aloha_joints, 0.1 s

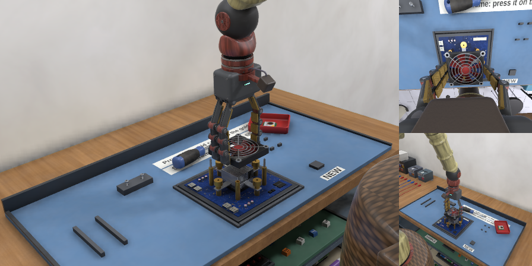R joints -16 7 39 105 -1 29 4, 472 129 116, 1 -1 -100, 22 -98 1, 91. Torso joints 253. Camera -304 622 596, 80 -41 -43, -48 -88 -4
[-0.285, 0.118, 0.672, 1.835, -0.014, 0.509, 0.076, 0.69, 0.253]

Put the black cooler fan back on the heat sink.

[-0.287, 0.129, 0.679, 1.830, -0.002, 0.495, 0.068, 0.62, 0.253]
